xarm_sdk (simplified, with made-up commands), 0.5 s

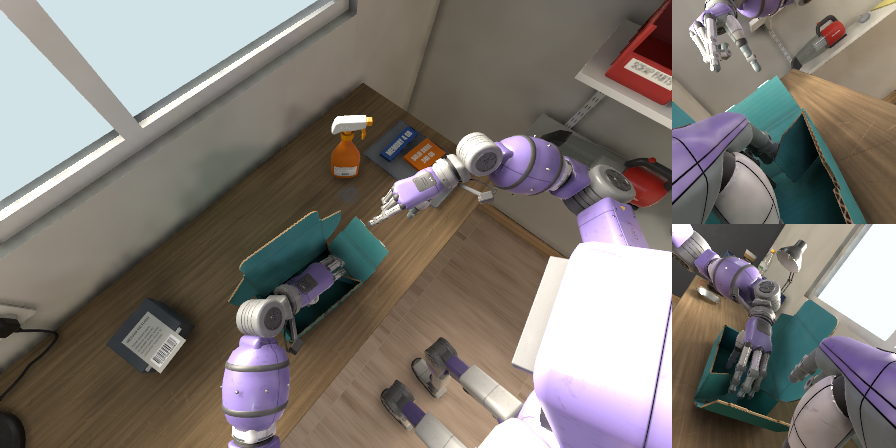R 494 -104 945, 11 36 -93, 28 88 38, 71, tips 15 -12 123, 15 106 124, 6 44 74, -10 41 66. L 492 97 830, 3 -27 -96, -7 96 -27, 96, tips 15 10 122, 21 -99 126, 4 -106 125, -12 -107 121. Base. Camera 359 191 1577, 30 -27 -92, -64 -77 1
right.set_servo_cartesian([494.0, -104.0, 944.7, 157.9, -0.2, 162.2])
right.set_gripper_position(632)
right.move_thumb(15.0, -11.7, 123.1)
right.move_index(15.1, 105.7, 123.6)
right.move_middle(6.3, 43.6, 74.2)
right.move_ring(-10.1, 40.6, 65.7)
left.set_servo_cartesian([492.0, 97.0, 830.1, -164.5, 0.5, -175.6])
left.set_gripper_position(850)
left.move_thumb(15.3, 9.7, 122.3)
left.move_index(20.8, -99.1, 126.1)
left.move_middle(4.3, -106.3, 125.5)
left.move_ring(-12.3, -106.8, 121.2)
base.move(0.0, 0.0, 0.0)

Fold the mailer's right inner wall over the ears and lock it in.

right.set_servo_cartesian([486.7, -128.9, 911.6, 153.2, -0.2, 162.2])
right.set_gripper_position(320)
right.move_thumb(15.2, 12.7, 124.4)
right.move_index(15.2, 79.8, 125.6)
right.move_middle(6.3, 43.6, 74.3)
right.move_ring(-10.0, 40.6, 65.8)
left.set_servo_cartesian([490.8, 95.2, 822.3, -163.1, 0.1, -175.5])
left.set_gripper_position(844)
left.move_thumb(17.9, 8.5, 123.3)
left.move_index(20.9, -97.4, 126.4)
left.move_middle(4.3, -105.9, 125.3)
left.move_ring(-12.4, -106.8, 121.5)
